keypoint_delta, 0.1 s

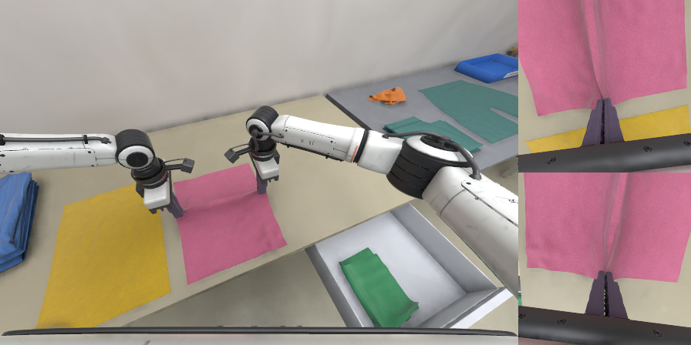R 8 514 359, 0 100 1, -32 -1 95, 3. L -243 513 275, 0 100 1, 32 1 -95, 2. Base. Head 0 50. Camera 1373, 0 77 64, 100 0 0

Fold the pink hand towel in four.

R501472501501500498499500506 L501472499502500498498500506
